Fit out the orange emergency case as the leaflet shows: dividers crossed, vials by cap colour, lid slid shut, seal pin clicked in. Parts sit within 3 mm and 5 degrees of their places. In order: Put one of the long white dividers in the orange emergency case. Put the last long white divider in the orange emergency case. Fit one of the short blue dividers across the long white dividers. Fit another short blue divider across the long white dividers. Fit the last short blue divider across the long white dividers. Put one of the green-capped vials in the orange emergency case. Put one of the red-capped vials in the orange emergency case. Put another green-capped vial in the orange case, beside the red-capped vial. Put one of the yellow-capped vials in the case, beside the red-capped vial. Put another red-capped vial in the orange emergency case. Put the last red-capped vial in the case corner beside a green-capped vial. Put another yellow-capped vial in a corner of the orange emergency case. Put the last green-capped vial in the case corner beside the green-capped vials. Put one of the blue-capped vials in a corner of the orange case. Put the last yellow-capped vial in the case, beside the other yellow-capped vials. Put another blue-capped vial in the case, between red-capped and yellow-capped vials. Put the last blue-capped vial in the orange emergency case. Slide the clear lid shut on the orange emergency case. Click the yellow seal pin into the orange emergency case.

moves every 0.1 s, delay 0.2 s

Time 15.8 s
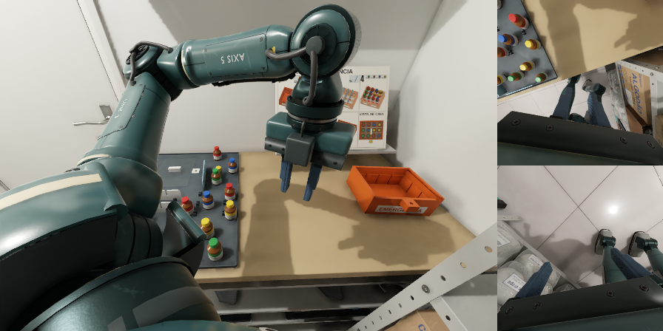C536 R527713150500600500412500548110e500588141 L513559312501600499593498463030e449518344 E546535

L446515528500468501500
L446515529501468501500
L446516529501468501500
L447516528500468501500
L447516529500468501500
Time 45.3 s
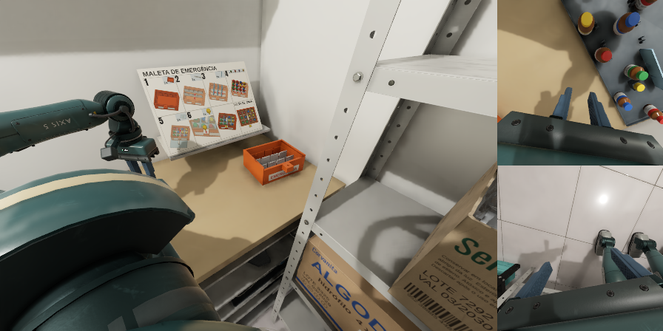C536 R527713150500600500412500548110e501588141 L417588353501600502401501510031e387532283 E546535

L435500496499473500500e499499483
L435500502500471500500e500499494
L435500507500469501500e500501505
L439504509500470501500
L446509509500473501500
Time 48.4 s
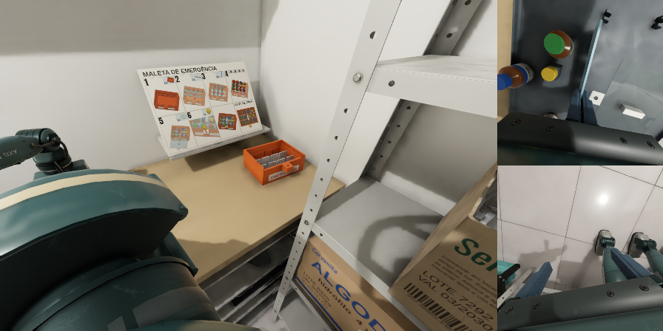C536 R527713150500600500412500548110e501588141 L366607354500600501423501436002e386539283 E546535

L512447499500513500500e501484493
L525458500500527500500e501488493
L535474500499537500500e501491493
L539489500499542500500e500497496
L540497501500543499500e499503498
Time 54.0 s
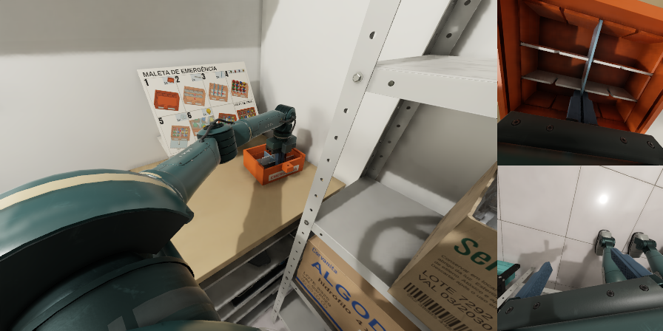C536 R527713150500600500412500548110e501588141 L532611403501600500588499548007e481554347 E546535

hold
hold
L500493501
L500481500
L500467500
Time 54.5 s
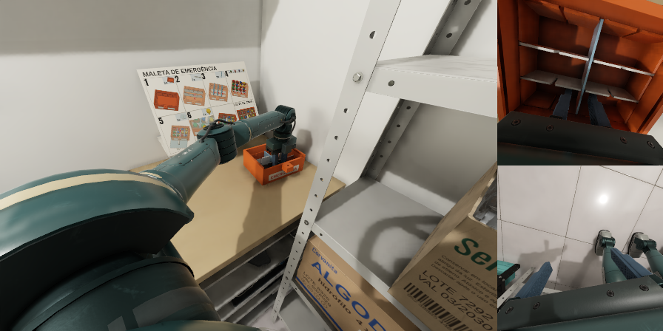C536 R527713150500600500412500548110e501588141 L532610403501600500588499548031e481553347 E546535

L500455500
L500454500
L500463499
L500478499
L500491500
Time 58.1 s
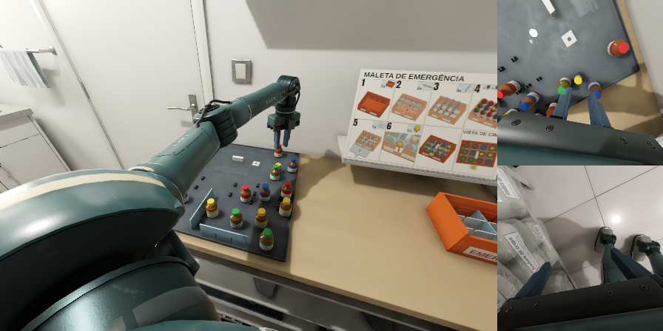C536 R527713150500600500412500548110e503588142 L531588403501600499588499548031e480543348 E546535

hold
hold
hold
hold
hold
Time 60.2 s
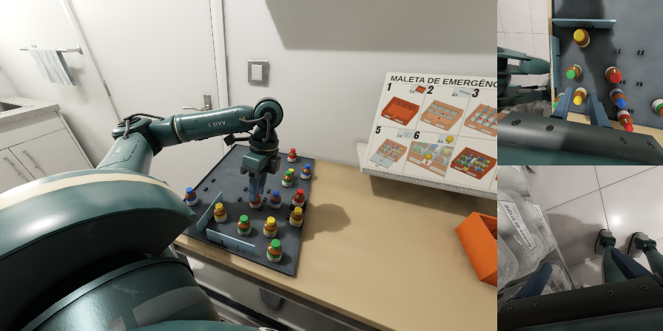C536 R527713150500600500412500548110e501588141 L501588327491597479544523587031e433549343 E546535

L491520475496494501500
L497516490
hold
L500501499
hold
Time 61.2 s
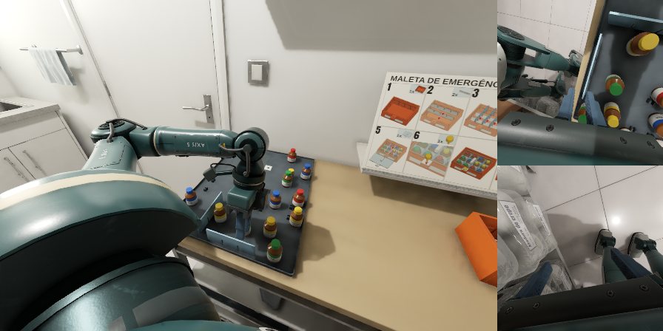C536 R527713150500600500412500548110e501588141 L496601315491596475535527590021e427550341 E546535

L501524500
L501520501
L500512500
hold
hold
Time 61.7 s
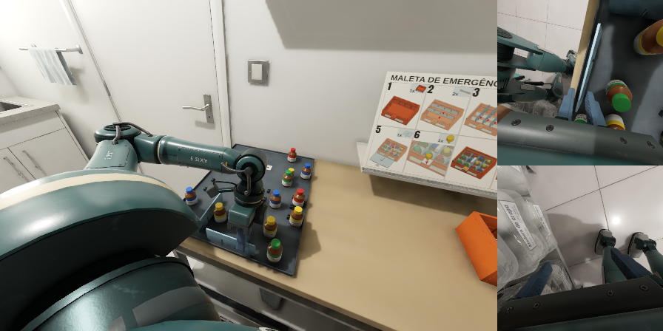C536 R527712150500600500412500548110e500588141 L496610315490596475535527590021e428552340 E546535

L500500500500500500479
hold
hold
hold
hold
hold
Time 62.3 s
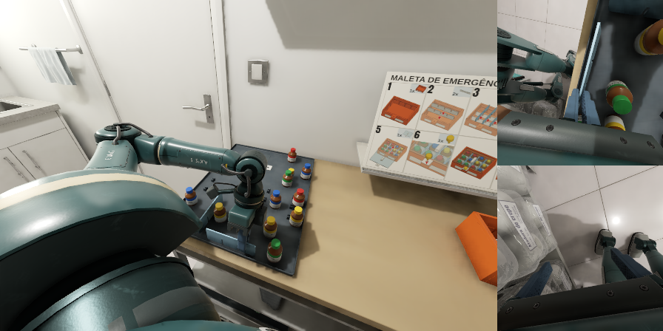C536 R527712150500600500412500548110e500588141 L496610315491596475535527590003e428552341 E546535

L500499500
L500488500
L500473500
L499456501
L499445506501501500500
L497450523503505499500
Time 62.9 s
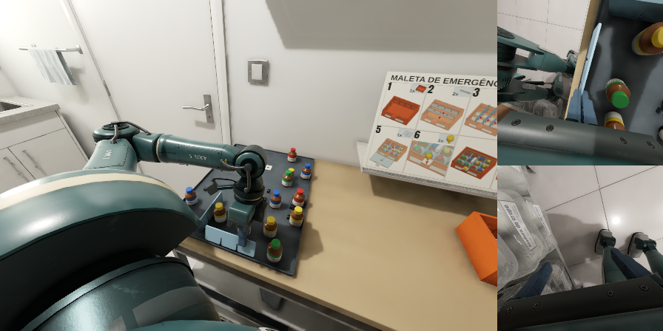C536 R527712150500600500412500548110e500588141 L496603315491596475535527590002e427549341 E546535

L496463543505509498500
L494480558506511497500
L494492566508513497500
L493499569508514496500
L493501569508513495500
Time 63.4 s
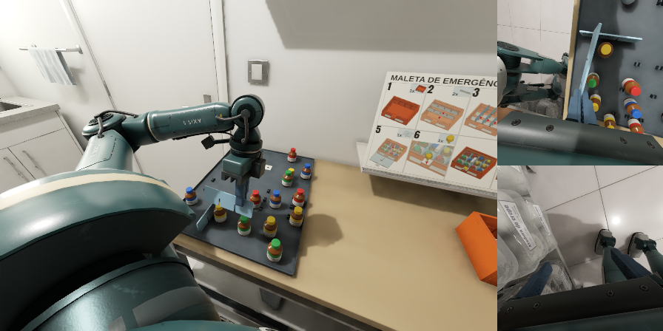C536 R527712150500600500412500548110e500588141 L494583337492599485550517585002e425545340 E546535

L494501567508513495500
L495501563508513495500
L496501550507510496500
L497500536505507497500
L498500520503504498500
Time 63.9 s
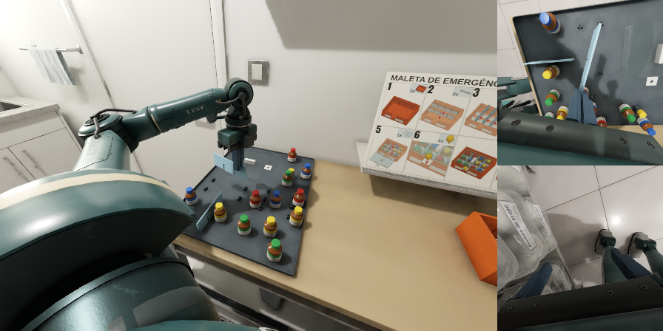C536 R527712150500600500412500548110e500588141 L491583367499600497568503574002e425546340 E546535

hold
hold
hold
B500500498
B500500493
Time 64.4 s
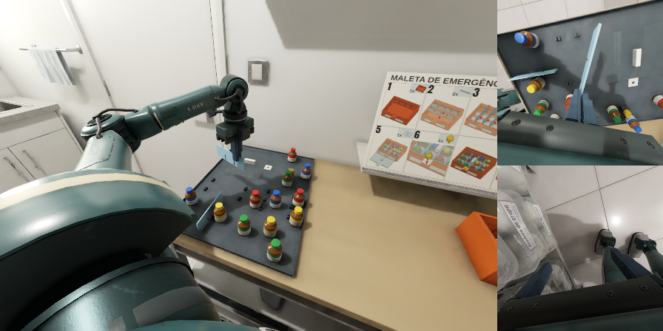C536 R527712150500600500412500548110e500588141 L491583374501600500571499570002e426546340 E546535

B500500485
B500500476
B500500468
B500500460
B500500453
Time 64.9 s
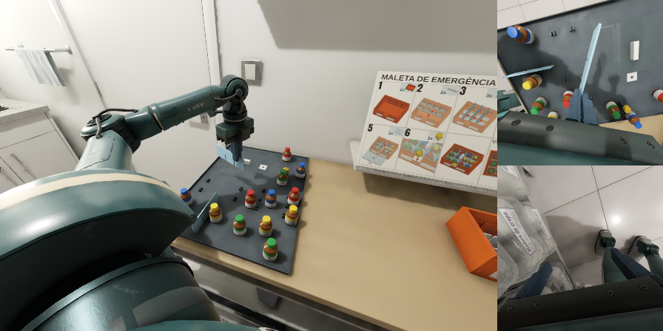C536 R527712150500600500412500548110e500588141 L491583374501600500571499570002e426546340 E546535

B500500445
B500500439
B500500433
B500500428
B500500423
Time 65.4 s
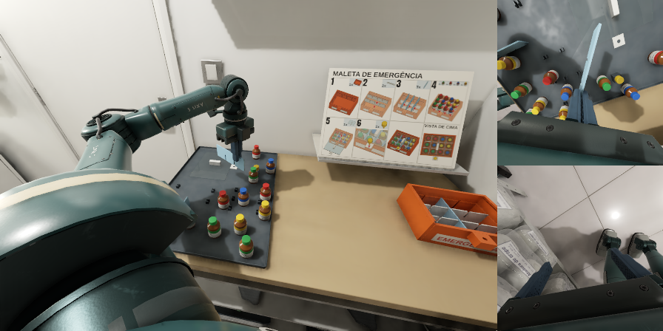C536 R527712150500600500412500548110e498588141 L491583374501600500571499570002e429546342 E546535

B500500420
B500500417
B500500415
B500500414
B500500415
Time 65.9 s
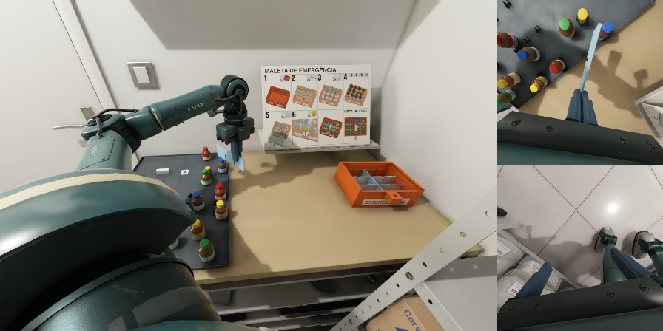C536 R527712150500600500412500548110e498588141 L491583374501600500571499570002e430546342 E546535

L500500501 B500500415
B500500417
B500500419
B500500422
B500500426
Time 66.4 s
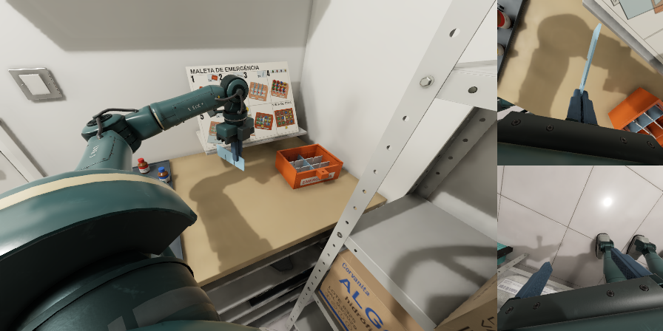C536 R527712150500600500412500548110e498588141 L491583374501600500571499570002e429546342 E546535

B500500432
B500500438
B500500443
B500500450
B500500458
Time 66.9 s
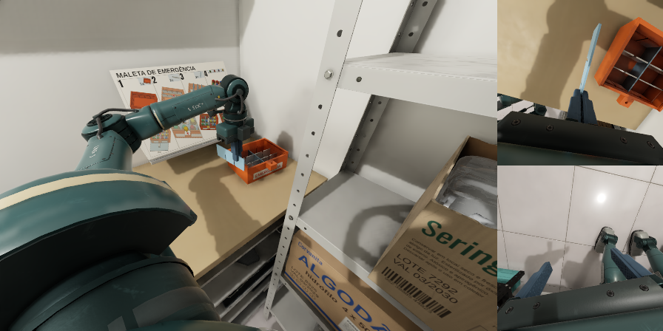C536 R527712150500600500412500548110e500588141 L491583375501600500571499571002e426546340 E546535

B500500466
B500500474
B500499482
B500499491
hold
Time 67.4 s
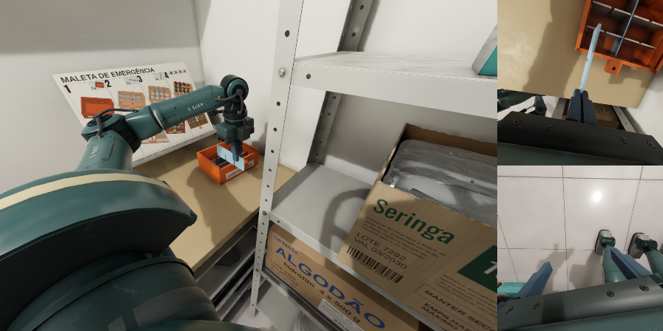C536 R527712150500600500412500548110e500588141 L491583374501600500571499570002e427546340 E546535

hold
L500500500
hold
hold
hold
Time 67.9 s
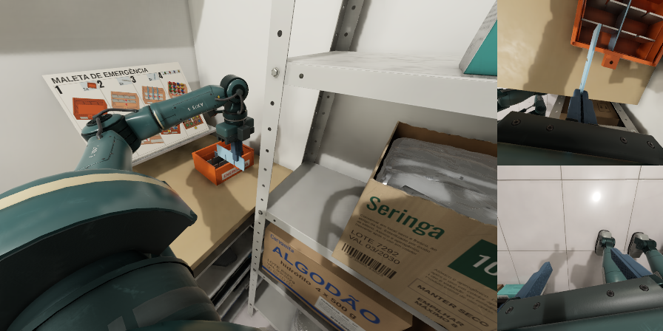C536 R527712150500600500412500548110e500588141 L491583374501600500571499571002e426546340 E546535

L499500511
L499500523
L498501537
L498501547
L497500554500501500500
L497501556
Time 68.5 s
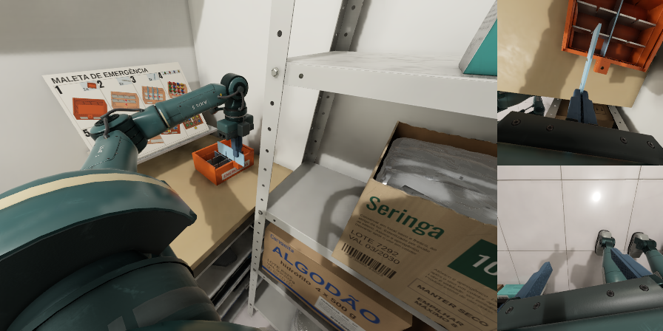C536 R527712150500600500412500548110e500588141 L490583386501600500571499571002e433547343 E546535

L497504554501501500500
L497508548
L498513533
L499516518
L499511508
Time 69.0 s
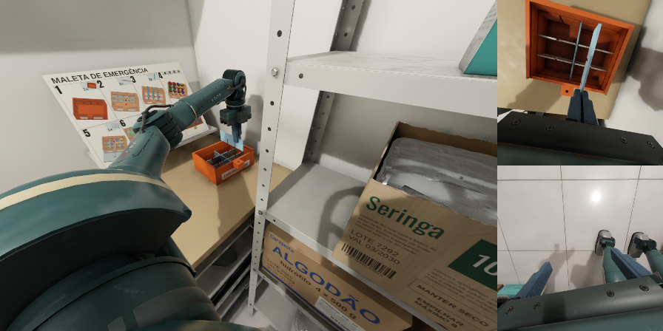C536 R527712150500600500412500548110e500588141 L489586412502600499572500570002e453546349 E546535

hold
hold
hold
L500508500
L500516500
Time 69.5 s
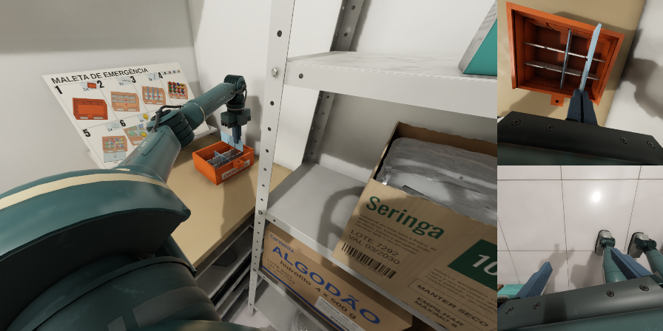C536 R527712150500600500412500548110e500588141 L489589415502600500572499570002e454547349 E546535

L500519500
L500516500
L500509500
hold
L500500500
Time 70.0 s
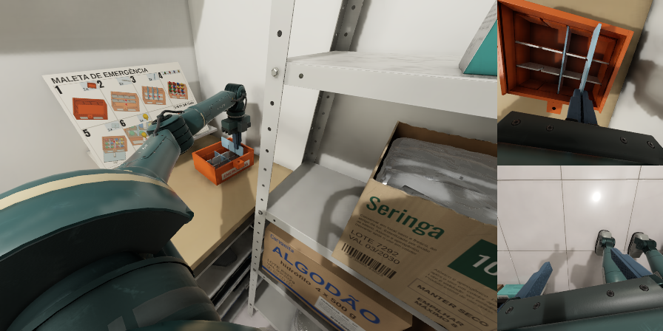C536 R527712150500600500412500548110e500588141 L489597415501600500572499570002e454550349 E546535

hold
L500501500
L500507500
L500514500501500500500
L500521500
L500526500
L500525501
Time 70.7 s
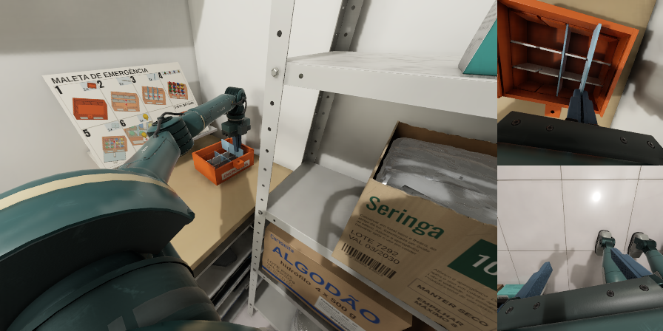C536 R527712150500600500412500548110e500588141 L489601415501600501572498570002e453552348 E546535

L500520501
L500511500
hold
L500503500
hold
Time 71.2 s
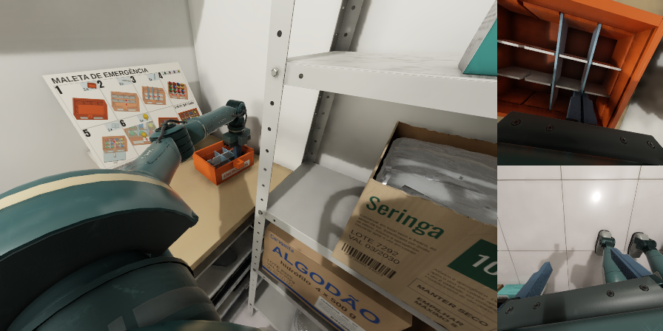C536 R527712150500600500412500548110e500588141 L489610415502600501572498570002e454555348 E546535

L500503500499500501529
hold
L500501500500500500500
hold
hold
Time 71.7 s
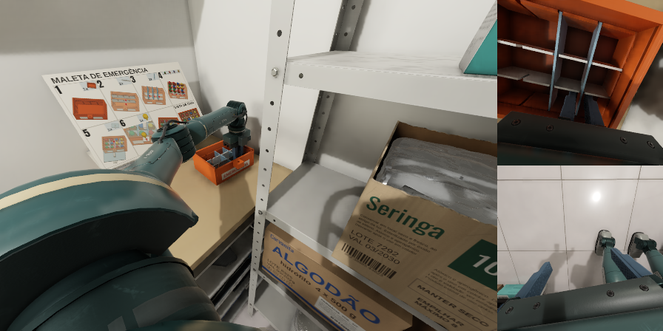C536 R527712150500600500412500548110e500588141 L489610415501600500572499570030e454555348 E546535

hold
L500498500
L500487500
L500473499
L497457495500496500500
L492449488500489500500
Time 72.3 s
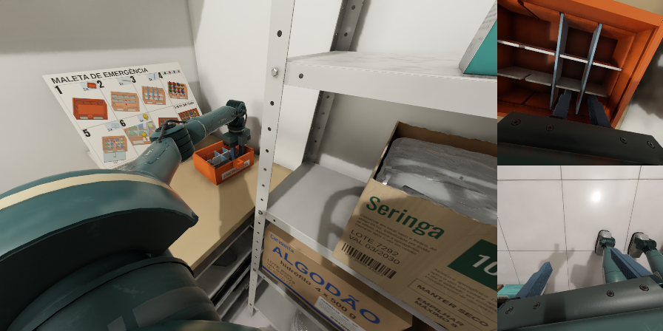C536 R527712150500600500412500548110e500588141 L489607415501600500572499570031e453553348 E546535

L482458475500477500500
L474475462500466500500
L469490455500460500500
L468497453499458500500
L468500453499458499500
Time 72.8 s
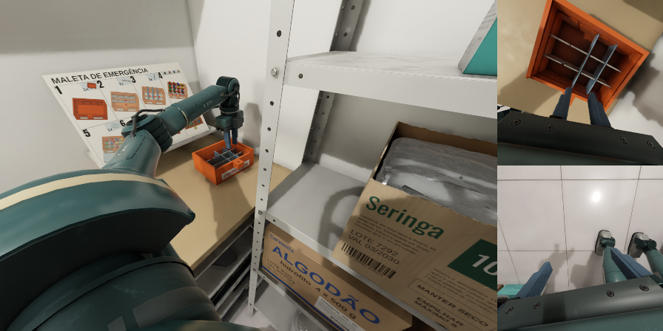C536 R527712150500600500412500548110e500588141 L480588403501600502541498591031e432548343 E546535

L469501454499458499500
L469501453499458499500
L469501453499458500500
L468501453499458500500e464480459
L469501454499458499500
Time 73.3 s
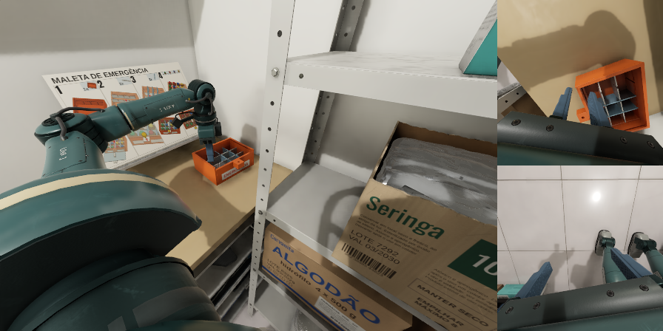C536 R527712150500600500412500548110e500588141 L464587379500600502468498595031e407539325 E546535

L469501454499458499500
L469500454499458499500
L471500456499460499500e479484449
L474500461500464499500e484487451
L480501470499473500500e489492462
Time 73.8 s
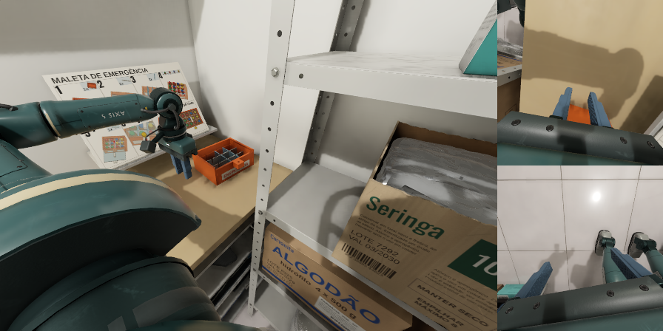C536 R527712150500600500412500548110e500588141 L447587356500600502412499547031e392529300 E546535

L486500479499481500500
L493500490499490500500
hold
hold
hold
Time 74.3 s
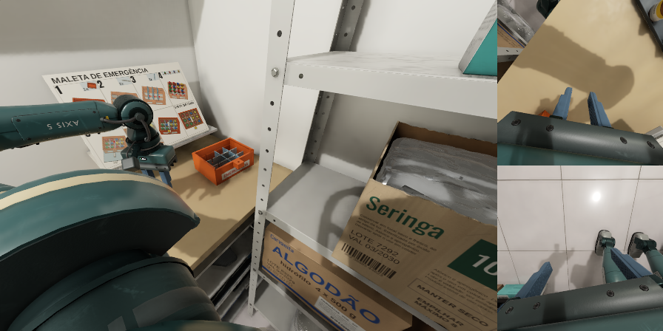C536 R527712150500600500412500548110e500588141 L439587344500600501401500511031e389526288 E546535

B500500502
B500500509
B500500519
B500500530
B500500540
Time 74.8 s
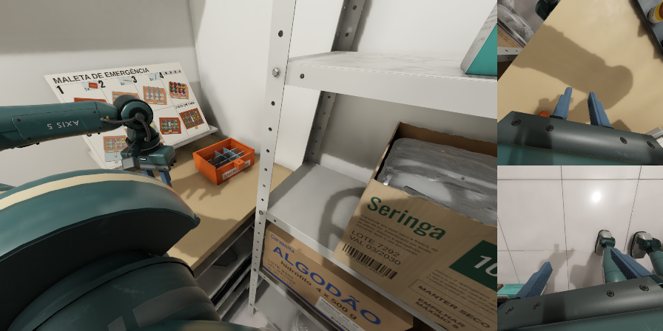C536 R527712150500600500412500548110e501588141 L439588344500600501401500511031e388526287 E546535

B500500549
B500500556
B500500564
B500500570
B500500575
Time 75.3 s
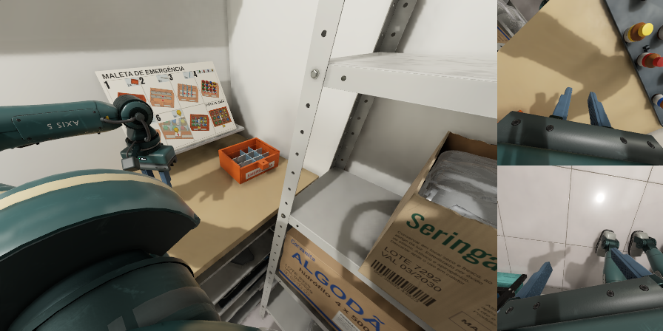C536 R527712150500600500412500548110e500588141 L439588344500600501401500511031e389526288 E546535

B500500579
B500500582
B500500584
B500500583
B500500582
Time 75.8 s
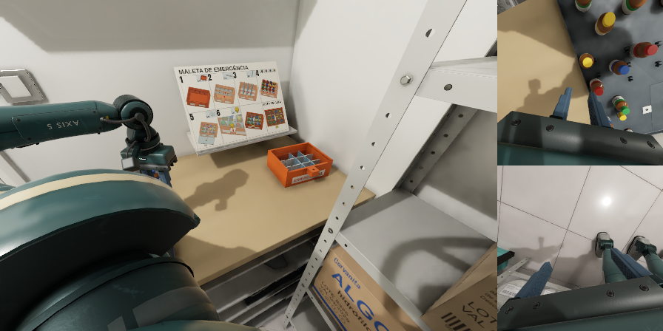C536 R527712150500600500412500548110e500588141 L439588344500600501401500511031e389526288 E546535

B500500579
B500500576
B499500570
B499500564
B500500556
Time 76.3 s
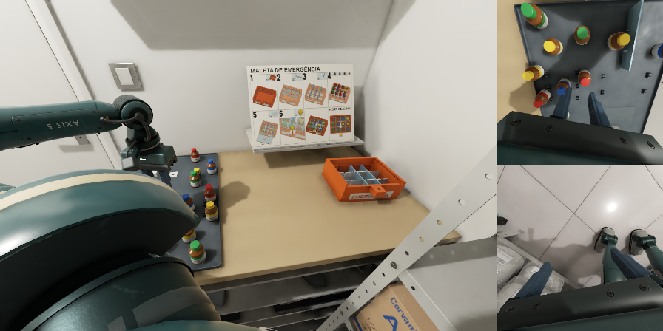C536 R527712150500600500412500548110e502588141 L439588344500600501401500511031e387526286 E546535

B500500548
B500500539
B500500530
B500500520
hold
